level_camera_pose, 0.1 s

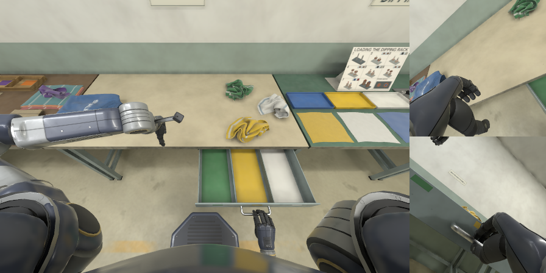R 249 771 80, 1 54 84, -2 -84 54, 2, tips 15 38 124, 21 55 125, 4 55 125, -13 57 122, -28 53 109. L -174 467 329, 1 100 -9, 18 -9 -98, 52, tips 15 -13 125, 21 -81 125, 4 -80 125, -13 -81 122, -28 -82 109. Base. Head 0 54. Camera 1489, 0 81 58, 100 0 0
R562693270501554584498416554002t500500500i500500500m500500500r500500500l500500500 L456617332501600491518491402052t500500500i500500500m500500500r500500500l500500500 B500500500 E500500

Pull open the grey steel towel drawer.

R563693268500554584499416554000t503525488i499485493m501492496r501495499l501498499 L456617332501600492518491402052m500501501 E501500
